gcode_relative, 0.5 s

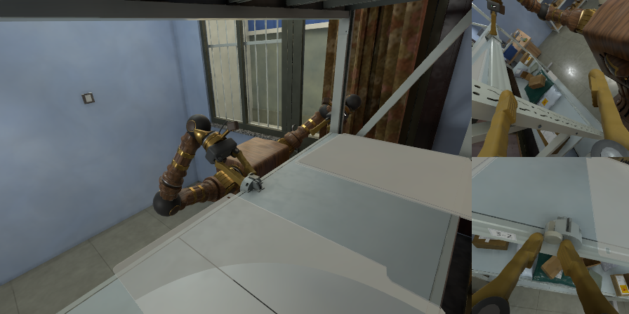R 377 -447 1308, 85 0 -53, -1 -100 0, 23. L 329 83 1269, -23 -89 -39, -84 38 -39, 100. Camera 766 -863 1634, -65 64 -42, 73 68 -8

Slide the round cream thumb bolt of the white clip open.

T1 G91 G1 X0.0 Y0.0 Z0.0 A0.0 B0.0 C0.0 S36.5
